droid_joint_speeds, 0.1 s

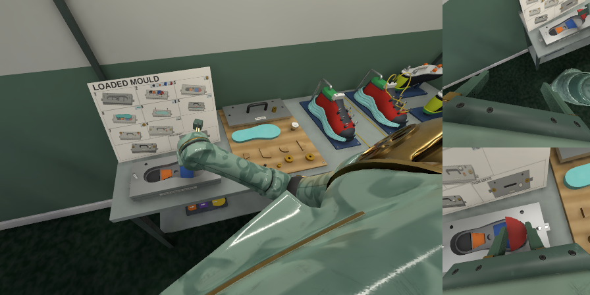R joints 17 18 -34 119 40 -127 -79, 443 -190 82, 48 -21 -85, -39 -92 1, 37. L joints 37 105 -8 137 -98 78 -36, 365 325 398, 53 -20 -83, -77 -53 -36, 110. Torso joints 390. Base. Head -37 52. Camera 109 -44 590, 49 -37 -79, -60 -80 0

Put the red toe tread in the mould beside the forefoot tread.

[0.03, 0.02, -0.19, -0.25, -0.21, 0.30, 0.03, 0.75, 0.02, 0.00, -0.03, -0.01, 0.00, -0.01, -0.01, 0.00, 0.000, 0.000, 0.000, 0.00, 0.00, 0.00]
